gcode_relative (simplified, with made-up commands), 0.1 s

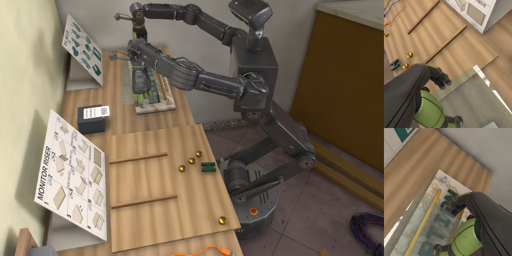R 585 -313 175, -3 36 -93, 14 -92 -36, 60, tips 15 9 124, 24 84 125, 6 84 125, -10 40 66, -21 39 60. L 519 131 174, 6 -34 -94, 15 -93 34, 60, tips 15 -9 125, 23 -84 125, 6 -84 125, -10 -40 66, -21 -39 59. Base. Camera 285 1281 984, 0 -76 -65, -100 -1 1

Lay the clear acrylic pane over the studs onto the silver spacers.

T1 G91 G1 X-0.2 Y-14.6 Z0.1 A0.1 B-0.1 C0.6 S45.5
T2 G91 G1 X-4.9 Y-16.2 Z0.8 A0.0 B-0.1 C0.6 S45.0
